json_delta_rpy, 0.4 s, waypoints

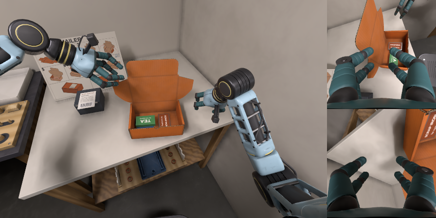R 515 -225 136, 47 1 -88, 23 96 13, 58, tips 18 -37 131, 19 37 131, -19 37 131, -19 -37 131. L 554 111 283, 24 -71 -66, -97 -12 -22, 31, tips 18 23 131, 19 -23 131, -19 -24 131, -19 23 131. Base. Head -6 48. Camera 132 -7 564, 66 -7 -75, -10 -100 0

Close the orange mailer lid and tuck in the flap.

{"right": {"position": {"x": -0.1, "y": -0.1, "z": 0.0}, "thumb": {"thumb_x": 0.0, "thumb_y": 0.5, "thumb_z": -0.3}, "index": {"index_x": 0.0, "index_y": 0.4, "index_z": 0.0}, "middle": {"middle_x": 0.0, "middle_y": 0.5, "middle_z": 0.0}, "ring": {"ring_x": 0.0, "ring_y": -0.5, "ring_z": 0.0}}, "left": {"position": {"x": 57.6, "y": -31.1, "z": 6.1}, "rotation": {"roll": -9.2, "pitch": 1.5, "yaw": 5.1}, "grip": 0.28, "thumb": {"thumb_x": 0.0, "thumb_y": 0.2, "thumb_z": 0.0}, "index": {"index_x": 0.0, "index_y": -0.4, "index_z": 0.1}, "middle": {"middle_x": 0.0, "middle_y": -0.3, "middle_z": 0.1}, "ring": {"ring_x": 0.0, "ring_y": 0.4, "ring_z": 0.1}}, "base": {"forward": -0.1, "left": 0.1, "turn_left": 0.0}, "head": {"pan": -0.1, "tilt": 0.0}}
